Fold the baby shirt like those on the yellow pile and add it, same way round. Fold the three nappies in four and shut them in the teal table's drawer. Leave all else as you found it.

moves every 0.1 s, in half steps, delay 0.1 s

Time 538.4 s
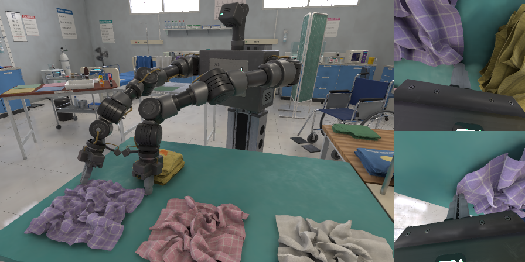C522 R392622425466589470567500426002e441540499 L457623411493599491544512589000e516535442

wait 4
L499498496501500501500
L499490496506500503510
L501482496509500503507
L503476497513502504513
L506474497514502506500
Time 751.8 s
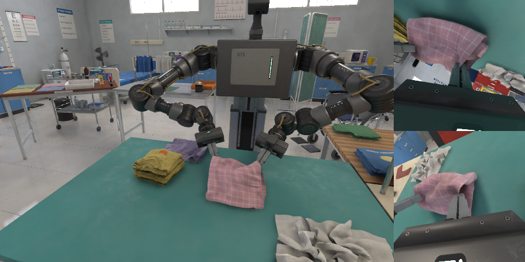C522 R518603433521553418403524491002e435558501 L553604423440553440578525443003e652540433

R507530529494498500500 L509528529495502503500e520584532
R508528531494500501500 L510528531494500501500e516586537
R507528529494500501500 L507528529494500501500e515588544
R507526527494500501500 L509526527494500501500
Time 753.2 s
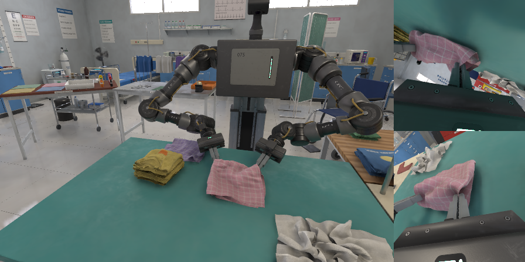C522 R520612443521548415403523489002e442578514 L556613433437547438576523440003e657566445

R504504517508500498500 L504504517508500498500
R505506521510500498500 L507506521510500498500
R506508523510500498500 L508508525510500498500
R506508523510500498500 L508506523509500496500
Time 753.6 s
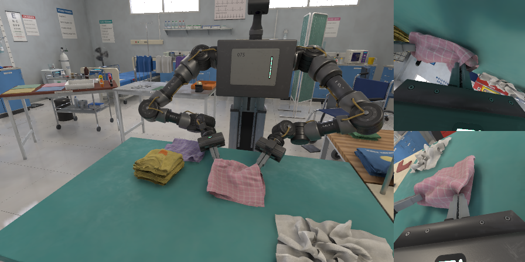C522 R521613445522551417404524490002e441578515 L557613435438551440577525441003e657565445

R505504519508500498500 L507506519507500496500
R503504514506500499500 L503504514506500499500
R502502508504500499500 L502504508504500499500
R501502504
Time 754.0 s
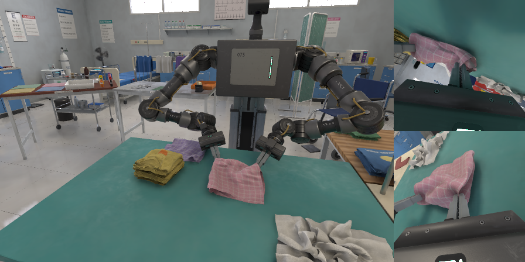C522 R522614449523555420404526491002e441578516 L558615439439555443577527442003e658565445

hold
hold
R500500500500500500510 L500498500500500500510
R500500500500500500505 L500498500500500500504
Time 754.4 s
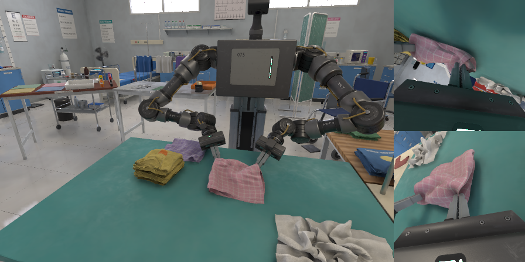C522 R522615449523556420404527491002e441578516 L558615439439555444577527443003e658565445

R500498500500500500507 L500500500500500500506
L500500502
hold
hold
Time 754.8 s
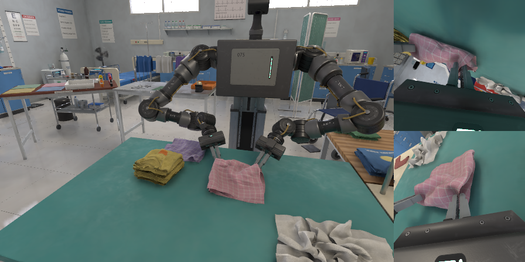C522 R522614449523556420404527491007e441578516 L558615439439555444577527443007e658565445

R500500502500500500504 L500500500500500500505
hold
hold
hold
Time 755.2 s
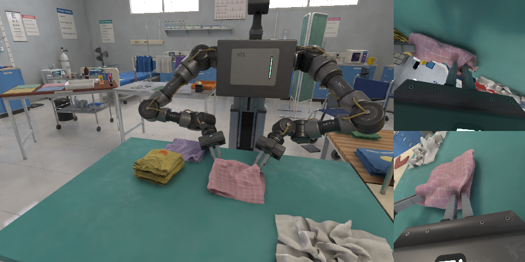C522 R522614450523556420404527491011e441578516 L558615439439556444577527443012e658565445

R500500500500500500506 L500500502500500500505
R499500502 L502500501
R497500503502500500505 L505500503502500500506
R497500505 L507500502504500499500
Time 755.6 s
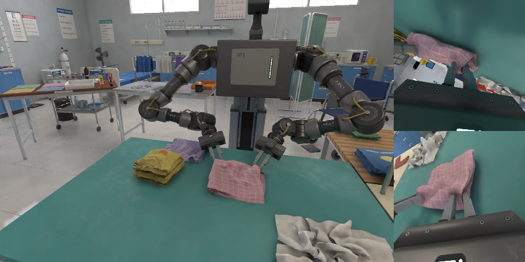C522 R522614450523556420404527491022e441578516 L558615440439556444577527443023e658565445

R495500505504500499503 L507498502504500499503
R496500507504500499500e485482491 L507500502504500499500
R494498508506500499500 L507498504506500499500
R494496510506500499500 L510496506506500499500
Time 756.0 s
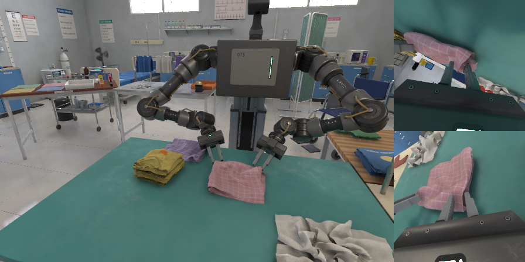C522 R521614451523557422404528492025e439576515 L560615440439557445578528443026e659563444

R493492512507500496500 L514490507506500499500
R492486517507500496500 L517488510508500498500
R492480518509500496503 L515480511510502498500e516456483
R492478518510500498500 L516478513510502498500
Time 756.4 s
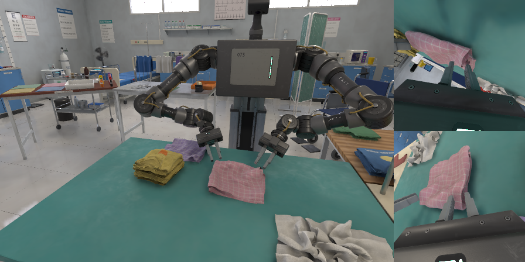C522 R520613453525560424405530493025e436571514 L562613441440560448578530445026e661559442

R492474517510500498500 L516474513510502498503
R494476516510500498500 L517476510512500497500
R497476513512498497500 L512476507512500497500e471402460
R496478509512498499500 L509480504514498497500e462400462
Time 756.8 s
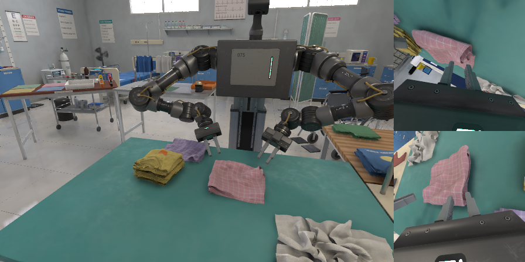C522 R519608456526565428405532495028e432563510 L565608443440564452578532446029e663547438

R501478504513496501500e505354398 L508482498516496496500e449394463
R500480502514492505500e530334383 L509482494520492497500e436384467
R491480498513490511500e560304369 L506478492524488496500e431384472
R483482496515488517500e588294375 L506480490528482497500e434394482
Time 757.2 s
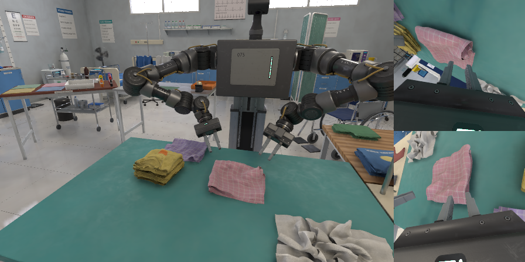C522 R519604457528570434405532494028e432538494 L566604443443570457580536452029e655529431

R483480492516484521500e600312398 L503478489530478497500e437406489
R487478489516482523500e597342428 L503478487532474496500e450420496
R489478488516480523500 L501478487532472496500e465438501
R489480488514478523500e566398475 L500478485532470496500e473446501
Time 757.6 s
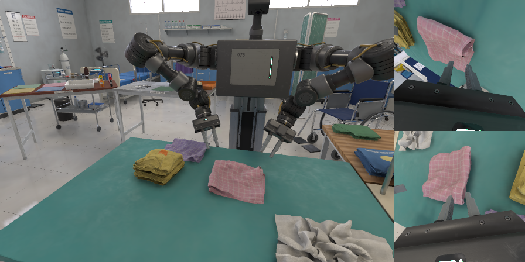C522 R516600455525578443403521487028e446506476 L567600441450578464586542471029e645512429

R491480488514478523500e545424489 L500480485530470495500e474446504
R493482487514478521500e526448498 L500480485528470495500
R493484489513478519500e511464503 L499484488526472496500
R495484489512480515500e502478508 L499484488524474496500
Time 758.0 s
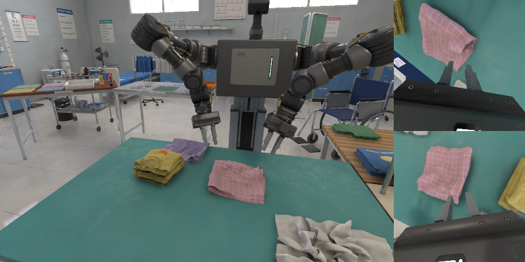C522 R514596453520586453404509474028e455491473 L567597438458586470590543496029e640502430

R498488492509482512500e496490507 L498488490519478495500
R498490492507488511500e497498503 L498490492514482497500
R499494494504490507500e499498502 L499494494508488498500
L500496498504494499500
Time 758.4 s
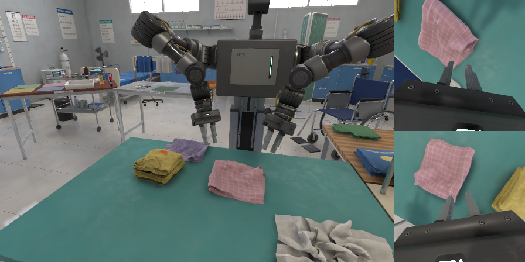C522 R514594451518590460407503464028e455488474 L567594436464590475591540513029e638496431

L500498500
hold
hold
R504502501502494501500e500504498 L500502502504494501500
R508502500503488505500e501510496 L499504502511488501500
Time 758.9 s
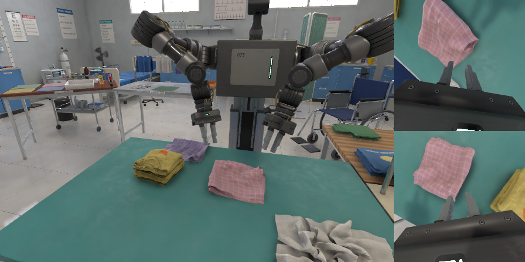C522 R514594451518590461407502463028e455488474 L567594436465590476591539515029e637495431

R513502501504482507500e500518494 L497504503515482500500
R515504500504478509500e500524492 L497506503516478500500
R516506500507474511500e499528490 L497506505518474499500
R518508499507472511500e503526489 L498508507520470499500
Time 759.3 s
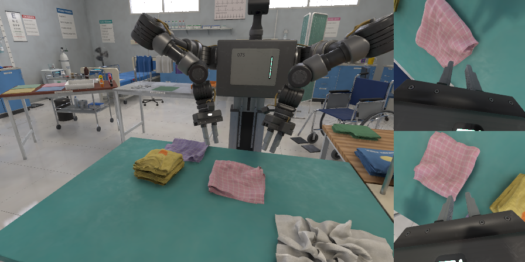C522 R516594451518592465411500454028e454490473 L566595437467592479588538527029e636495431

R521508501507468511500e511520487 L496510507522468498500
R523508500507466511500 L495510505522466498500
R523510500509466510500 L496512507522466498500
R523512500509464510500 L496512507522464498500
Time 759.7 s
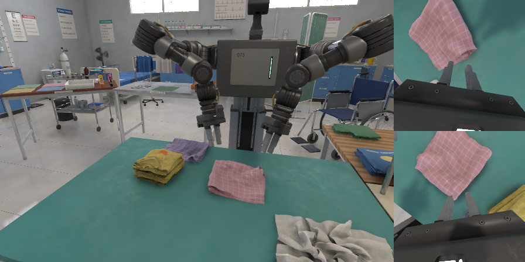C522 R519596451518595473422496437028e456494471 L566597438471595486581532549029e634496431

R523512500508464508500 L496514507522464497500
R525512500508464506500 L495514505522462497500
R525514502508466506500 L494516508521464495500
R523514500508468506500 L494514508521464495500
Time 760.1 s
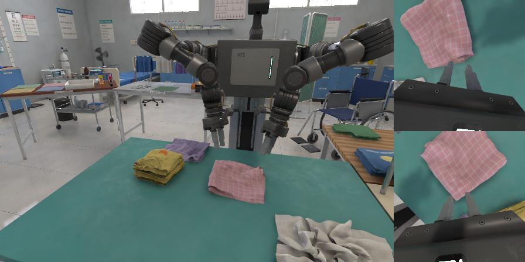C522 R523598451517597482439496421028e461495468 L565599439475597493567522571029e632499430

R523514500507470504500 L496516507519468493500
R521514501505470503500e527504485 L498516507517470494500e484510500
R521516501505474503500 L495518505513472495500
R516516500505478503500 L494516508511476495500
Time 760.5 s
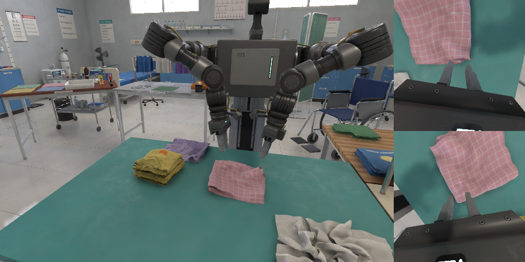C522 R528601451517598490457499410028e466497465 L564602440479598501550510586029e630502430

R516516500504484501500 L496518507509480494500
R515516500502486501500 L495516505507484494500
R511516501 L495518503505488495500
R508518500 L497518505503492497500
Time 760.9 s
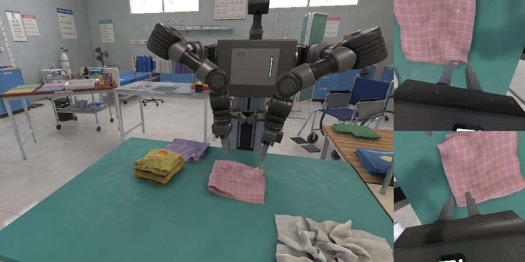C522 R531604451517598495468500405028e470499462 L563605441483598504538503593029e626504429

R506522500500500500500 L499522504501494498500
R508526500 L499524504
R506530500 L497528503500496498500
R506530500 L497530503
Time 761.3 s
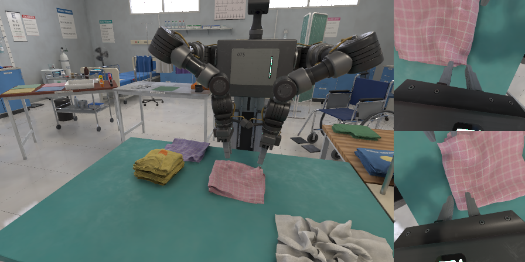C522 R532608451516599495470501405028e472502461 L562609442484599505533501594029e624508429

R506534500 L497532505500498498500
R506534500 L499532502500498498500
R506534500 L499532504
R504534499 L499530502500498498500
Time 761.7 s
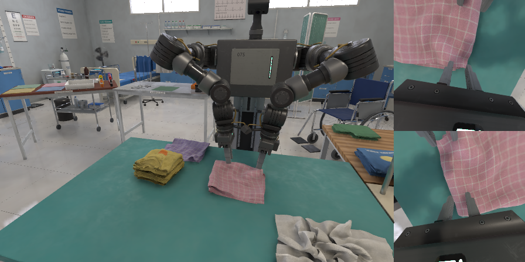C522 R534614451517599495470501405028e474508460 L562615443485599505532500595029e622512429

R504530499e496540499 L497526503500498498500
R502528501e496542499 L497524503
R502522501 L495520503
R502516500 L495514503500498500500
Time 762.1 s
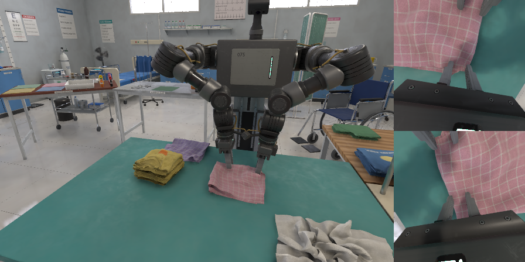C522 R534620451516599495470501405028e473515459 L561621443486599504531500595029e620517429

L495508503
R500500500 L494500501
R498496500
hold
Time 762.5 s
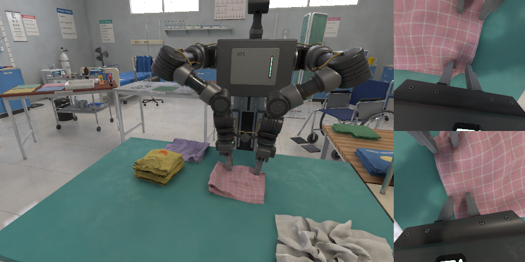C522 R535622451516599495470501405028e474517459 L560622444486599504530500595029e619518429

hold
hold
R494486501 L494486501
R488472503 L489474505e492474500
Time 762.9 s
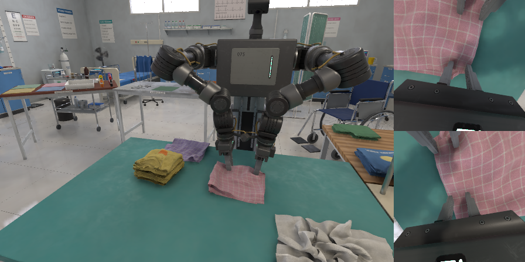C522 R534622451517599495470501405028e473517459 L560622444486599504530500595029e619518429

R483460504500500502500 L485462506
R481460507 L483464506500500502500
R481466507 L483470504
R481478507502500501500 L483480504
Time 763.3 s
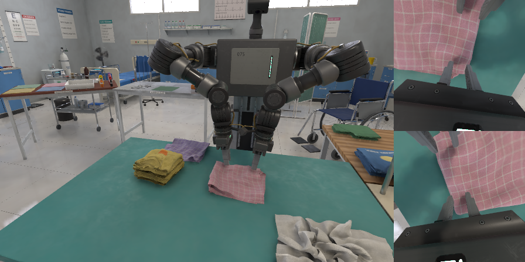C522 R531615452516599495470500405028e471511460 L557616445486599504530500595029e617513430

R479490505 L481488505500500502500
R477498506500500502500 L477496506
R475502508500500502500 L475502508500500502500
R477504508 L475506508500500502500
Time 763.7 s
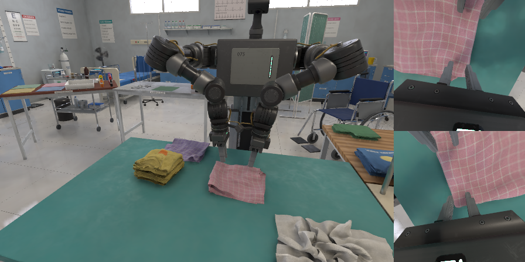C522 R527613453515599496470501405028e467509462 L553614446485599505530500595029e615512430

R479506505500500502500 L479506505
R483508504 L483508504500500502500
R488508503500500502500 L486508503
R495510503 L490510502
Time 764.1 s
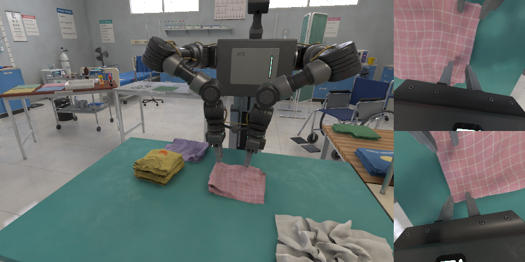C522 R523614454514599496470501405028e464509463 L550615447484599505530500595029e612514431

R498512500 L496512501
R500516500 L499514502
R500520500 L499516502
R500522500e507510496 L499518502
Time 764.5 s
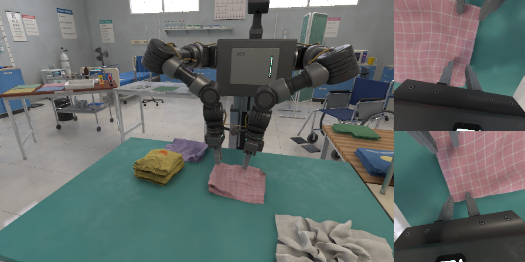C522 R523617454513599497470501405028e464511463 L548617447483598505530500595029e611516431

R498522500e507510496 L500520500
R498520500e505514497 L500520500
R500516502 L500516500
R500516502 L500514502
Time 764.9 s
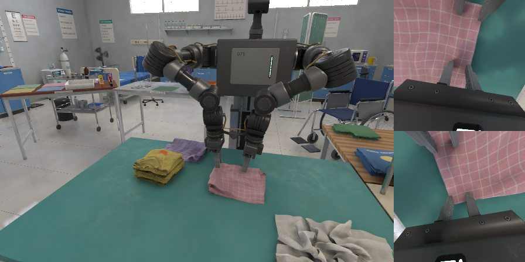C522 R523621454513599497469501405028e465513463 L548621447483598505530500595029e610519431

hold
R500504498500500500503
R499494496 L501494496
R499486494 L502486493500500500503
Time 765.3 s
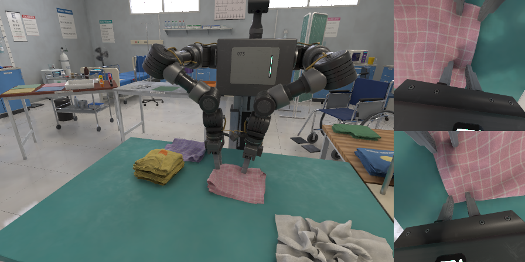C522 R523622454513599497470501405028e465515463 L548622447484599505530500595029e610520431

R498478490 L506478490500500500503
R497474486 L507474488
R496470483 L511470485e514468497
R497468480500500500503 L510468483
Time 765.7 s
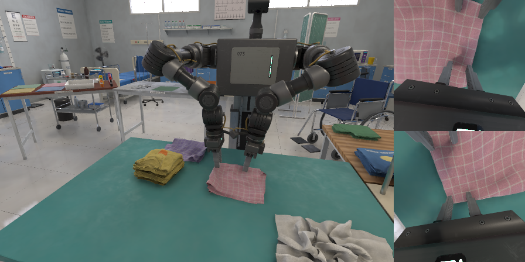C522 R522618452513599497470501405031e465513463 L549618445483598505530500595032e611518431

R495470481 L512470483
R495472479 L510472481
R495482479 L512480481500500500503
R496488476500500500504 L510486481500500500505
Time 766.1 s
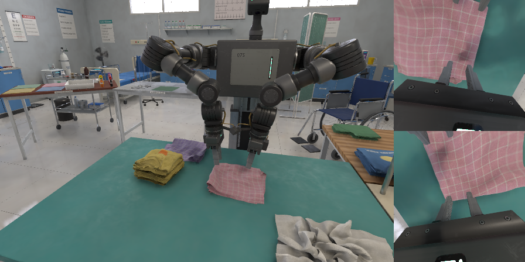C522 R521613449513599497470501405034e464509464 L551613442483598505530500595032e614512430

R493496473 L510492483
R493498473e506492499 L510494483
R495500481 L507496488
hold
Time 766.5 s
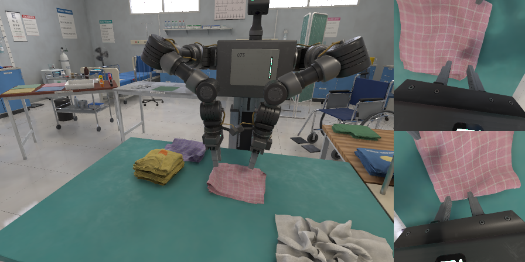C522 R520612444514599497469501405038e464507464 L553611439483598505530500595037e617510430

R500500498
hold
hold
hold
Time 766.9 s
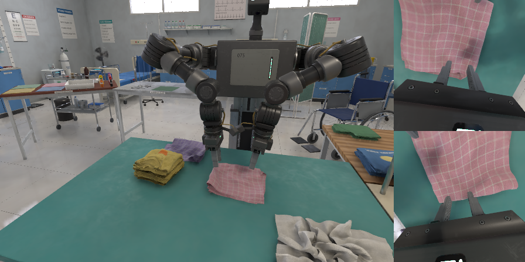C522 R520612443513599497470501405038e464507464 L553611438483598505530500595037e617510430

hold
R497500486500500502503 L504500493500500500506
R493502471501500504506 L508498483500500500512
R489504457 L513498476
R491504457501500504509 L513498476500500500517
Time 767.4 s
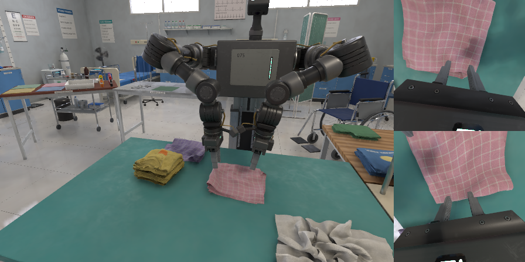C522 R519612440512599497470501405038e465507463 L554611436483598505530500595047e618510430

R491504457 L513498478
R492502459500500502511 L511498479500498500506
R491504463500500502500 L511498479
R492504467500500502503 L508498482500498500505
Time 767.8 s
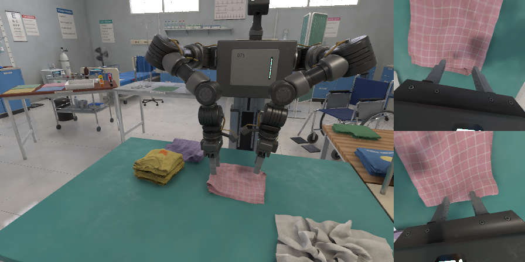C522 R517613432511599498470501405049e468508462 L557611432483598505529500596063e620510429

R493508471 L508498483
R493510473 L507498486500500500503
R494514477 L503500489
R496518476498500500503 L500500492
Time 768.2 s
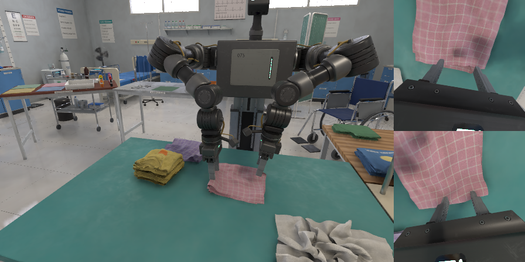C522 R516614426510599498470501405051e470509461 L558610429483598505529500596071e622510429

R497522478 L500500494500498500500
R497526480e513512493
R495524481 L499500496
R496522483 L499500496500500500504
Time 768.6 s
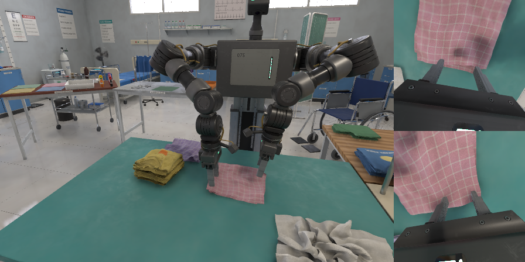C522 R515619422510599497470501405054e473512460 L558610428483598505528500596071e622510429

R497518486 L499500496
R498514490e500522498
L499498496500498498500
R498502500
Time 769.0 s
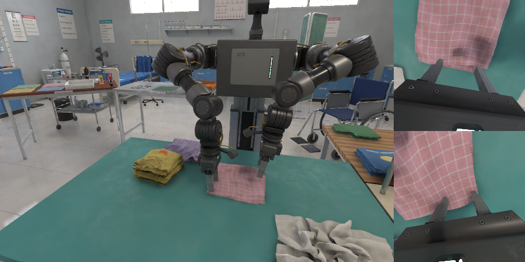C522 R515622420510599497470501405054e475515459 L558610427483598505528500596075e622510429

R495494505500498498500 L498500499
R494488510500498498497 L500500498500500500503
R493482512500498498496
R491478515500498498500 L500500498500500498500
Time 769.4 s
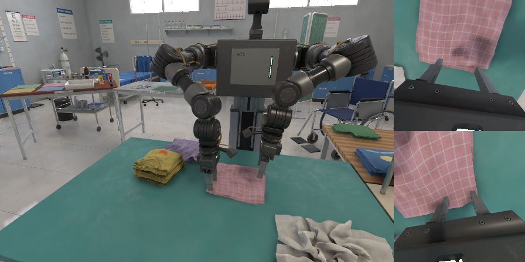C522 R514621421511599497470500404050e473516460 L558611427484599505527500596078e621510429

R488474517500498498500
R488472519499496496497 L498500499
R486470520
R487470522499496496500 L500498498500500498503
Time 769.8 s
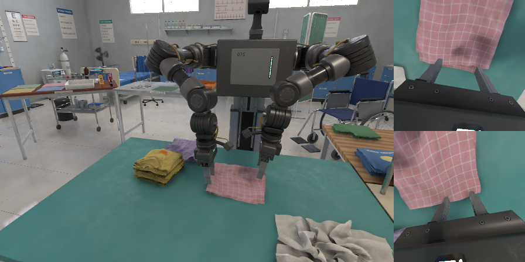C522 R512616424512599497472500404047e468512462 L557611426485599505527500596078e620510429

R487468522
R487468522499496496495
R487470522 L500500500
R488470519499496496500
